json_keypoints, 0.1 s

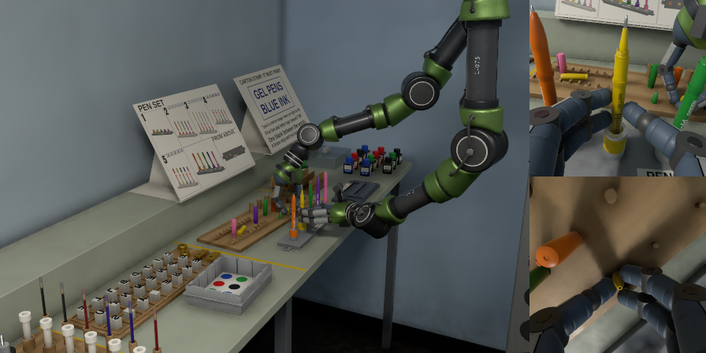R 608 -3 880, 0 0 -100, -70 -71 0, 1, tips 0 -10 145, 12 11 147, -12 6 146. L 507 108 924, 99 0 -17, 0 -100 0, 7, tips 0 12 146, 12 -13 147, -12 -11 147. Base. Camera -114 1621 1545, 42 -86 -30, -90 -44 0
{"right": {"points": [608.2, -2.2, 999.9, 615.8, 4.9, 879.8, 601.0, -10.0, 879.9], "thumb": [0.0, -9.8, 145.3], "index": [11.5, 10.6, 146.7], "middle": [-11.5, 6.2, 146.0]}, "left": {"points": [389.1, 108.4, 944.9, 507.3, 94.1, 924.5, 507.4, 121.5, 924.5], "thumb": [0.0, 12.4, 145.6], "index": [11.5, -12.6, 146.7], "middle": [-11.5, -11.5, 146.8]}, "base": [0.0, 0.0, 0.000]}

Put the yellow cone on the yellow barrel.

{"right": {"points": [608.1, -2.5, 1010.9, 615.3, 4.3, 890.9, 601.2, -9.9, 890.9], "thumb": [0.0, -7.4, 144.2], "index": [11.5, 8.3, 146.1], "middle": [-11.5, 6.6, 145.9]}, "left": {"points": [388.9, 108.3, 945.1, 507.1, 97.7, 924.7, 507.2, 117.7, 924.7], "thumb": [0.0, 9.6, 144.5], "index": [11.5, -10.9, 146.3], "middle": [-11.5, -9.5, 145.6]}}
